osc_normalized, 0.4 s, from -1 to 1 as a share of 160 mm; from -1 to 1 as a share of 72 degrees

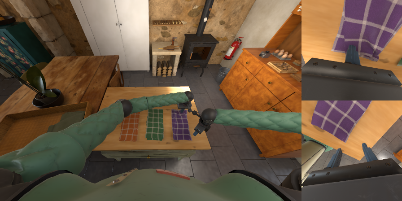R 447 -344 887, 0 0 -100, 70 -71 0, 62. L 680 -297 794, 0 0 -100, 0 100 0, 0. Base. Head 0 50. Camera 140 -8 1608, 64 0 -77, 0 -100 -1

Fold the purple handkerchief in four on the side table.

[0.000, 0.000, 0.000, 0.000, 0.000, 0.000, -0.13, 0.002, -0.079, 0.000, 0.000, 0.000, 0.000, 0.99, 0.000, 0.000, 0.000, 0.000, 0.000]
